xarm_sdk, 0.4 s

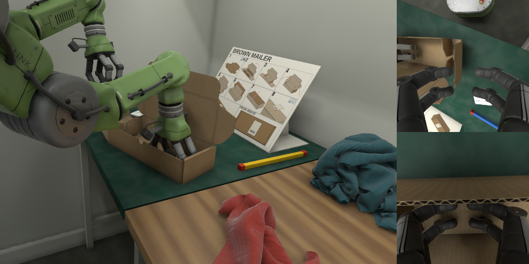R 502 -78 -1, 13 1 -99, -4 100 0, 12, tips 18 -15 126, 18 14 126, -18 17 130, -18 -17 131. L 491 219 142, 1 -33 -94, -3 94 -33, 32, tips 18 24 129, 18 -23 129, -18 -22 129, -18 23 129. Base. Camera 29 -555 371, 71 60 -38, 67 -74 9
right.set_servo_cartesian([502.5, -78.1, -1.3, 179.9, 7.7, -177.9])
right.set_gripper_position(84)
right.move_thumb(18.5, -14.8, 126.2)
right.move_index(18.4, 13.7, 126.2)
right.move_middle(-18.4, 17.2, 130.1)
right.move_ring(-18.4, -17.3, 130.5)
left.set_servo_cartesian([491.1, 219.3, 142.4, -160.7, -0.1, -178.0])
left.set_gripper_position(214)
left.move_thumb(18.4, 24.5, 129.5)
left.move_index(18.4, -23.3, 128.9)
left.move_middle(-18.4, -22.4, 129.2)
left.move_ring(-18.4, 23.3, 128.7)
base.move(0.0, 0.0, 0.0)

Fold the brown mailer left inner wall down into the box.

right.set_servo_cartesian([500.1, -79.6, -12.5, 180.0, 8.0, -178.0])
right.set_gripper_position(131)
right.move_thumb(18.5, -17.7, 130.4)
right.move_index(18.4, 17.6, 130.4)
right.move_middle(-18.4, 16.6, 130.2)
right.move_ring(-18.4, -16.8, 130.6)
left.set_servo_cartesian([490.5, 243.2, 76.5, -158.4, -0.3, -178.0])
left.set_gripper_position(246)
left.move_thumb(18.4, 26.5, 130.5)
left.move_index(18.4, -26.3, 130.9)
left.move_middle(-18.4, -26.4, 130.2)
left.move_ring(-18.4, 26.3, 130.7)
